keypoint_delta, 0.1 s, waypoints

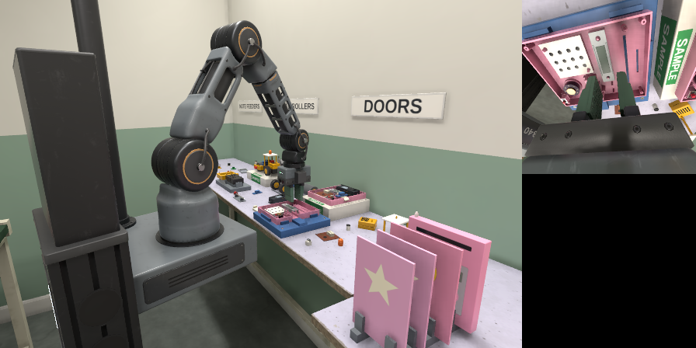R 102 304 934, 0 100 1, 89 0 45, 24. Base. Camera 385, -1 23 97, 100 2 0

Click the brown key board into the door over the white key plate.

R565494405500499503503499496 B500500500
